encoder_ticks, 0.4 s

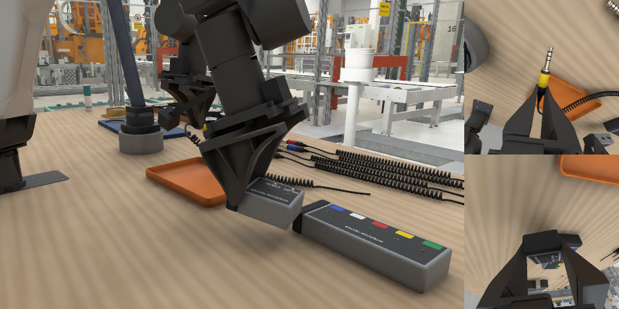R joints 25 24 89 45 90 6, 448 -116 62, 35 15 -93, -33 94 3, 55. L joints 67 2 110 58 87 -5, 165 38 85, 3 -18 -98, 95 30 -3, 13. Camera 752 -426 229, -70 66 -27, 69 73 1
2331,2325,3057,2557,3075,2114,55,2814,2075,3294,2704,3043,1995,13

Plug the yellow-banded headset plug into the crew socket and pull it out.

2337,2212,3164,2564,2949,1894,45,2909,2032,3300,2641,3061,1749,3
